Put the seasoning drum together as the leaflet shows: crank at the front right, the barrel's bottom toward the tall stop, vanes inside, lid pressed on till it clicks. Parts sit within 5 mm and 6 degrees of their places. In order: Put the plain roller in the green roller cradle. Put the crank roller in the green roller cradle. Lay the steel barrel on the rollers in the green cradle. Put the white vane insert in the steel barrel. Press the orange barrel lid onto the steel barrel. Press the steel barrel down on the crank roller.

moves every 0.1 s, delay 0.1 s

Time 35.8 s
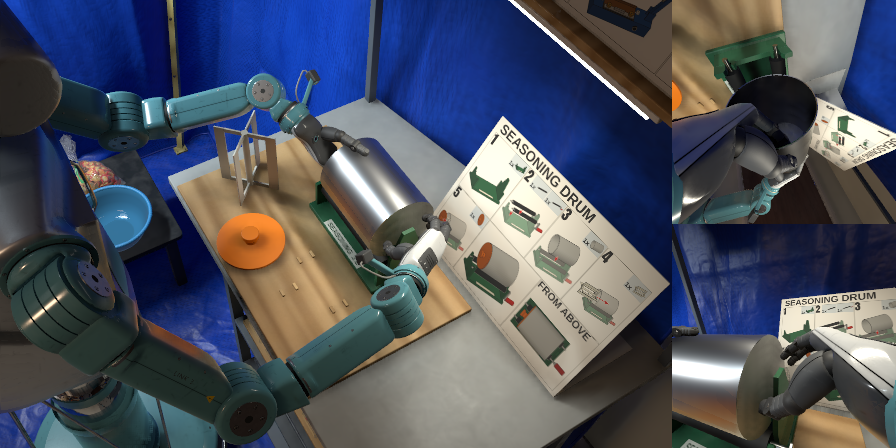C554 R534775441477560577585474546069t515505624i521589626m504589625e465760353 L513761474584475451487404527014t514469623i518442624m506438624e399757491

Lt499508500i502492500m499494501
Lt499502501i503492501
Lm499500501
Lt500497501i502497501
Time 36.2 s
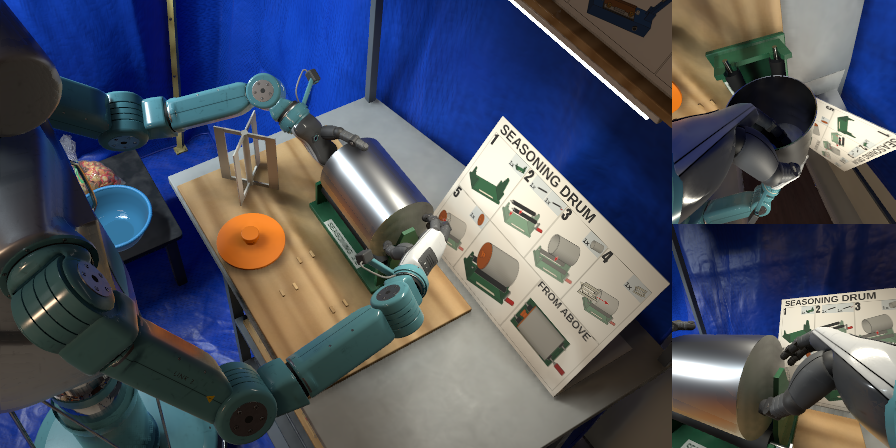C554 R534775440477560577585474546069t515505624i521589626m504589625e465760353 L513761475584476451487404525028t513475624i520434625m505432625e399757491

Lt500498500
hold
hold
L494500509t502505500i500495500m500495500e494499509
L488500520500501500500e488498519
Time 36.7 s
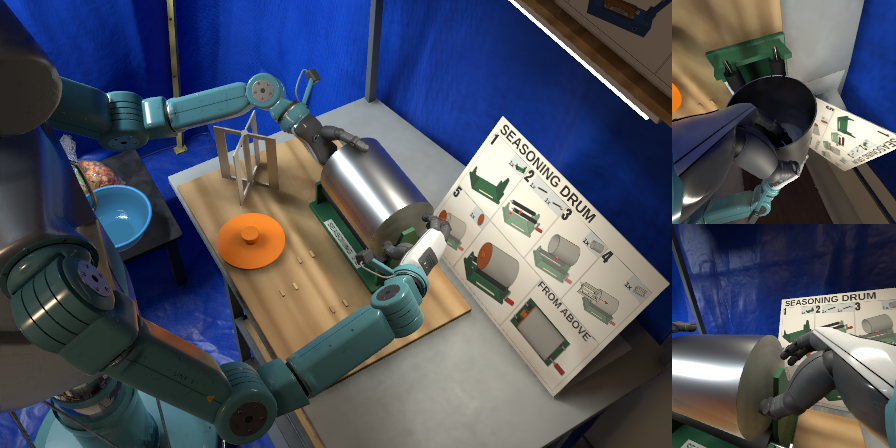C554 R534775440477560577585474546069t515505624i521589626m504589625e465759353 L512761476584476451487404525028t513474624i521432626m504432626e398757493

L482500529502502499500e485500520
L480500532504503499500t501502500e485501516
L482499526509504498500
L485498517513507497500
